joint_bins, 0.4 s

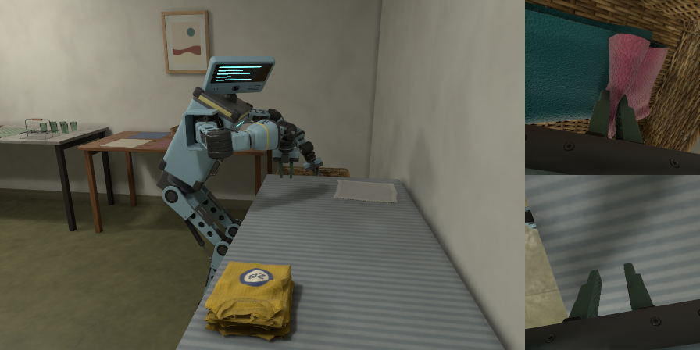R joints 120 69 -86 117 98 -86 -43, 446 -308 913, 0 17 -98, 100 1 0, 30. L joints 109 57 -113 89 -118 40 -41, 584 395 688, 41 0 -91, 91 0 41, 9. Torso joints 364. Base. Camera 603 -1878 1388, -16 94 -29, 99 16 -1

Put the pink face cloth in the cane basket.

128 128 128 128 128 128 128 70 124 132 129 134 113 125 139 12 128 128 128 128
